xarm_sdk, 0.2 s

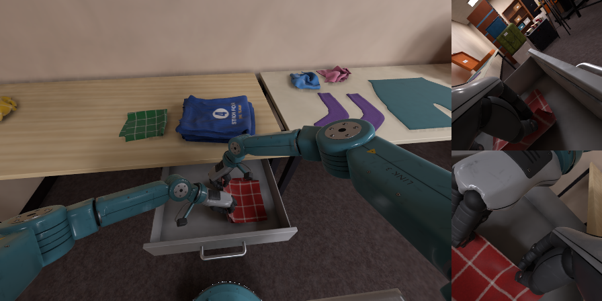R 510 -33 717, 0 -20 -98, 0 98 -20, 0, tips 16 42 123, 21 55 125, 5 55 124. L 403 -34 717, 0 -20 -98, 0 98 -20, 0, tips 16 -43 123, 18 -58 125, 4 -56 124. Base. Head -6 49. Camera 158 -8 1329, 66 -7 -75, -10 -99 0
right.set_servo_cartesian([509.9, -32.8, 716.6, -168.5, 0.1, 179.9])
right.set_gripper_position(0)
right.move_thumb(16.4, 41.6, 122.7)
right.move_index(21.2, 55.3, 125.2)
right.move_middle(4.6, 55.3, 124.5)
left.set_servo_cartesian([402.6, -34.0, 717.0, -168.3, -0.2, 179.9])
left.set_gripper_position(0)
left.move_thumb(15.8, -42.6, 122.8)
left.move_index(18.4, -58.2, 125.3)
left.move_middle(4.4, -55.5, 124.2)
base.move(0.0, 0.0, 0.0)
head.move(-5.7, 48.7)

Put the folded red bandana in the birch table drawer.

right.set_servo_cartesian([509.8, -22.9, 702.6, -168.0, 0.0, 179.9])
right.move_thumb(18.7, 63.5, 112.5)
right.move_index(19.8, 38.5, 117.8)
right.move_middle(4.4, 48.2, 121.3)
left.set_servo_cartesian([402.6, -24.1, 702.0, -167.8, -0.3, 179.9])
left.move_thumb(18.7, -64.4, 112.8)
left.move_index(20.4, -40.3, 117.9)
left.move_middle(4.2, -49.8, 121.2)
base.move(0.0, 0.2, 0.0)
